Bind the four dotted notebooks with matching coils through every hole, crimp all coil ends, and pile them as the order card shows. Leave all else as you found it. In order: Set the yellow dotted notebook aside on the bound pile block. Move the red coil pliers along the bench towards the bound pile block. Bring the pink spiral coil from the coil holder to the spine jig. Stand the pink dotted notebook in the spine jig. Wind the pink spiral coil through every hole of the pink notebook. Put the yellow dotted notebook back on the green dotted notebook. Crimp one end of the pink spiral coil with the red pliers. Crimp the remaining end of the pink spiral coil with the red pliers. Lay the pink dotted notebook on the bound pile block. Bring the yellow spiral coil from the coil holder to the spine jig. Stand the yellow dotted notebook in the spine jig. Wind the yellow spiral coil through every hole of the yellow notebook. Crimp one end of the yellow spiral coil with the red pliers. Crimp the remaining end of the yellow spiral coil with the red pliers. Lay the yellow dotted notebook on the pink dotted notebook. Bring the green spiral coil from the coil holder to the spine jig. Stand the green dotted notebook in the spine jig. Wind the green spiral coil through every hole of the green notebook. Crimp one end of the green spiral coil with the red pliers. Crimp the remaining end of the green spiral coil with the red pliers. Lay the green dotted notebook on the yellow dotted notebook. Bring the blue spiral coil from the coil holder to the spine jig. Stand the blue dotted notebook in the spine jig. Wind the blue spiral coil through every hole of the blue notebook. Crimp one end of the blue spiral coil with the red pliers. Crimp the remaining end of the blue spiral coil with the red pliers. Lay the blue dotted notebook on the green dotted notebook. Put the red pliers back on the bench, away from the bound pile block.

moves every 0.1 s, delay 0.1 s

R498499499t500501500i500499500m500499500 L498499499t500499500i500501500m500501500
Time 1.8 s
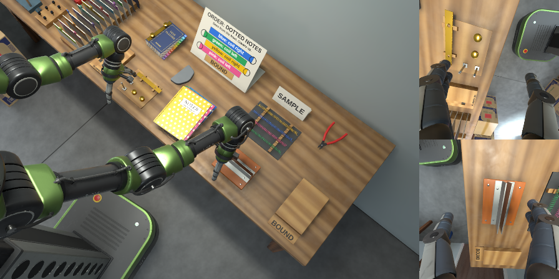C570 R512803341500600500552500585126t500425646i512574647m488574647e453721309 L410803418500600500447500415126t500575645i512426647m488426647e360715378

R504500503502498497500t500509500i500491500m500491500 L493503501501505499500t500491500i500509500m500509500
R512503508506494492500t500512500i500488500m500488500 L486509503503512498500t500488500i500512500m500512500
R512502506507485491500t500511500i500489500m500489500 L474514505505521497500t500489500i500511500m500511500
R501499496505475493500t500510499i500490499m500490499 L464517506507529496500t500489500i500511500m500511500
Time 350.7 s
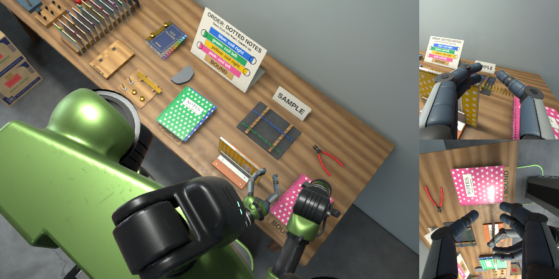C570 R575776300500600500433500426036t500473645i512526647m488526647e530743210 L548786323542500591591500458026t500522645i512479647m488479646e439744307

hold
hold
hold
hold
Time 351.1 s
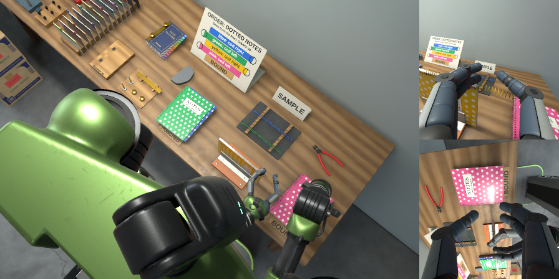C570 R575776300500600500433500426036t500473645i512526647m488526647e530743210 L548786322542500591591500458026t500522645i512479647m488479646e439744307

hold
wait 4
L500500500
L501503502
L503505506
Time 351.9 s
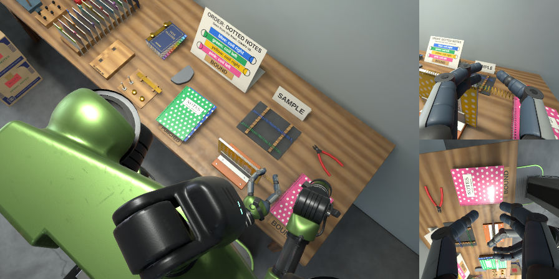C570 R575776300500600500433500426036t500473645i512526647m488526647e530743210 L548786323542500591591500458026t500522645i512479647m488479646e439744307

L512505519
L522502533
L529500545
L530499547
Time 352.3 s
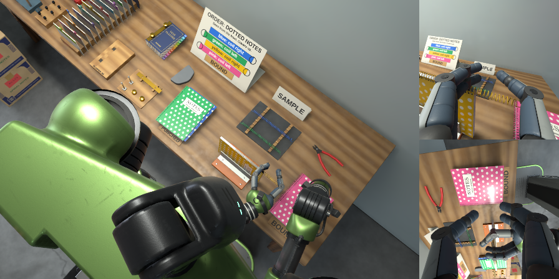C570 R575776300500600500433500426036t500473645i512526647m488526647e530743210 L554787331541500591591500459026t500522645i512479647m488479646e441745304

L522497534
L509493514500500500500
L491493487
L477494466
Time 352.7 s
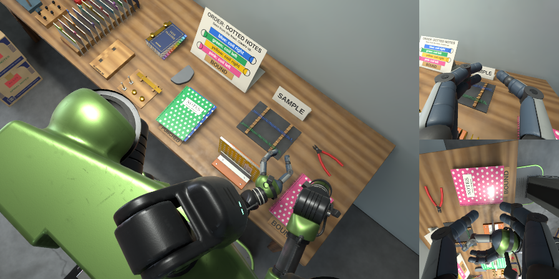C570 R575777300500600500433500426036t500473645i512526647m488526647e530743210 L559785339541500591591500459026t500522645i512479647m488479646e444745302

L468499453
L467502452
L477506467
L491507488
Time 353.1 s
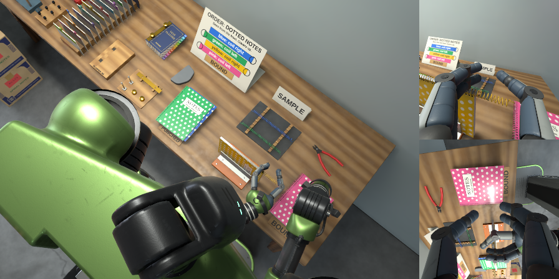C570 R575776300500600500433500426036t500473645i512526647m488526647e530743210 L549786324542500591591500458025t500522645i512479647m488479646e439744306

L508506514
L522502533
L530500544
L531499546
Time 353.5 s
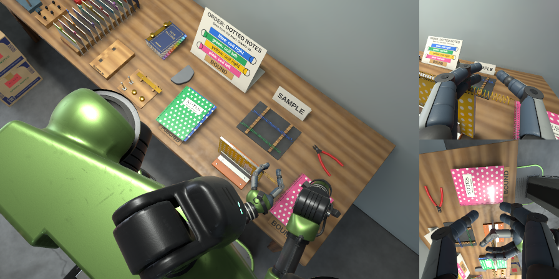C570 R575776300500600500433500426036t500473645i512526647m488526647e530743210 L554787332541500591591500459026t500522645i512479647m488479646e442745304

L521497534
L509493515
L491493488
L477494466
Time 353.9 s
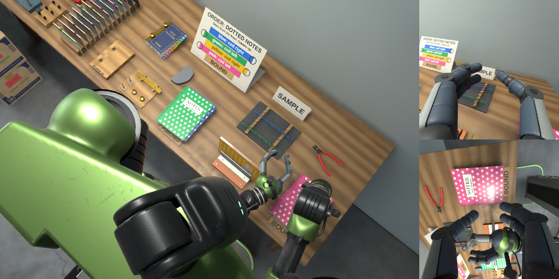C570 R575777300500600500433500426036t500473645i512526647m488526647e530743210 L559785339541500591591500459026t500522645i512479647m488479646e444745302

L467499453
L467502452
L477506467
L491507487
